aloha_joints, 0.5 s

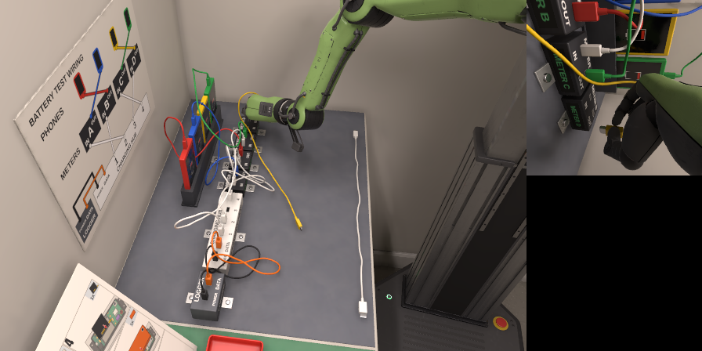R joints -61 51 70 -65 95, -176 -676 70, -79 -23 -57, 20 -97 12, 0, tips 18 36 107, 19 55 108, 7 45 64, -10 42 56. Torso joints 851. Base. Camera 749 -415 824, -66 -18 -73, -26 96 0
[-1.069, 0.884, 1.220, -1.135, 1.652, 0.00, 0.018, 0.036, 0.107, 0.019, 0.055, 0.108, 0.007, 0.045, 0.064, -0.010, 0.042, 0.056, 0.851, 0.000, 0.000, 0.000]

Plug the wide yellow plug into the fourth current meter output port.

[-1.022, 0.878, 1.148, -1.094, 1.617, 0.00, 0.019, 0.044, 0.102, 0.021, 0.046, 0.103, 0.007, 0.045, 0.063, -0.010, 0.042, 0.056, 0.852, 0.000, 0.000, 0.001]
